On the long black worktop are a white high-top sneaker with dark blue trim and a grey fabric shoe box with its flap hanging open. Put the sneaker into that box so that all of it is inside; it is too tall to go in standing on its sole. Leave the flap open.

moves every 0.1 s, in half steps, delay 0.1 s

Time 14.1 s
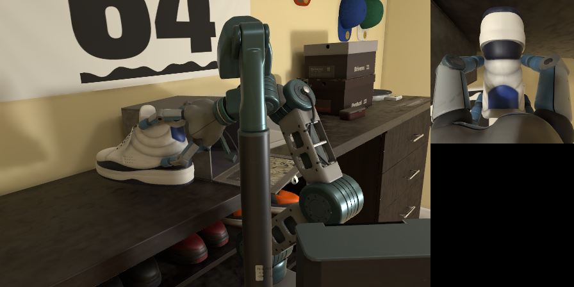C516 R470548440420542543440436452116t500440657i562500658m500575660r433500658e554574399

R508486499503498507500i458497491m504465500r537497495
R518472501504496511500i458497491m504466500r537497495
R530456501507492517500i458497491m505466500r537497495
R545442499510490522500i458497491m505466500r537497495
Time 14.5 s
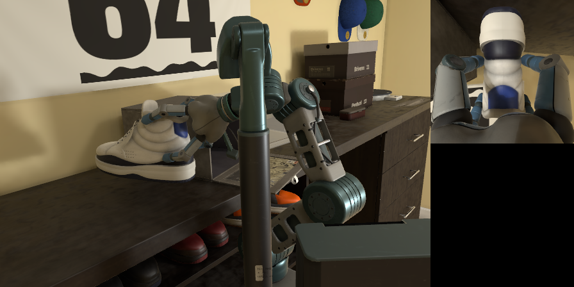C516 R473543440417537541446434449116t500440657i562500658m500575660r433500658e559575402

R557432498512488524500i458497491m505466500r537497495
R568428493512486526500i458497491m505466500r537497495
R575430490512488526500i458497491m505466500r536496495
R581434487514488525500i457497491m505466500r536496495
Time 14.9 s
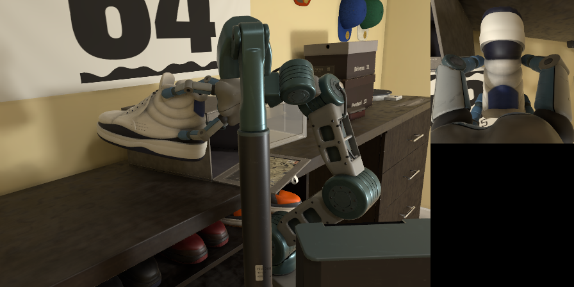C516 R486528439408520535462430439116t500440657i562500658m500575660r433500658e573576412

R586440482514490523500t500526496i457497490m505466500r536496495
R590446483515490521500i458496491m505467500r536496495
R592452481515492519500i458496491m505467500r536496495
R594458482517494519500i458496491m505467500r536496495
